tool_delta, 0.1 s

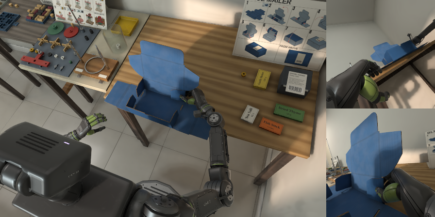R -37 942 585, -77 51 40, 18 -42 89, 0, tips 21 46 121, 18 61 124, 2 49 124, -13 53 121, -28 55 109. L -462 1039 508, 77 44 45, -38 90 -23, 58, tips 15 -10 124, 21 -83 125, 4 -83 125, -12 -84 122, -26 -82 111. Base. Camera 1866, -12 87 48, 99 14 0

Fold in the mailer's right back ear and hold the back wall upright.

R499500501501500497501t491528482i501475488m503489494r500500500l500500500 L500500500500500500500t500500500m500501500r500499500l499496498 B500500500
